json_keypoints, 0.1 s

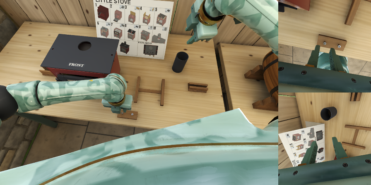R 456 -300 313, 42 -6 -91, -90 12 -43, 40. L 321 15 79, 0 0 -100, -37 -93 0, 26. Base. Head -14 64. Camera 107 -16 655, 43 -11 -90, -25 -97 0
{"right": {"points": [405.1, -292.1, 421.3, 482.4, -303.5, 325.4, 428.7, -296.0, 300.0]}, "left": {"points": [320.8, 15.4, 198.8, 312.4, -6.0, 78.8, 329.4, 36.6, 78.8]}, "base": [0.0, 0.0, 0.000], "head": [-0.252, 1.110]}

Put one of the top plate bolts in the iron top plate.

{"right": {"points": [405.5, -291.8, 421.3, 482.8, -303.1, 325.4, 429.1, -295.6, 299.9]}, "left": {"points": [321.2, 15.3, 194.4, 312.8, -6.1, 74.5, 329.7, 36.5, 74.4]}, "base": [0.1, -0.1, 0.000]}
